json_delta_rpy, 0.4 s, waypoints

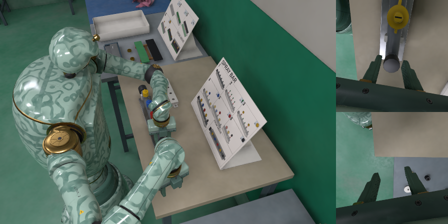R 408 -313 165, 0 1 -100, 90 44 0, 52. L 393 -38 83, 0 0 -100, 100 9 0, 42. Base. Camera 389 -774 1023, 3 69 -72, 100 -8 -3

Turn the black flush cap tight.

{"right": {"position": {"x": 0.1, "y": 0.1, "z": 0.0}}, "left": {"position": {"x": 0.0, "y": -1.2, "z": -0.2}, "rotation": {"roll": 0.0, "pitch": -0.4, "yaw": 41.0}}, "base": {"forward": 0.0, "left": 0.1, "turn_left": 0.0}}
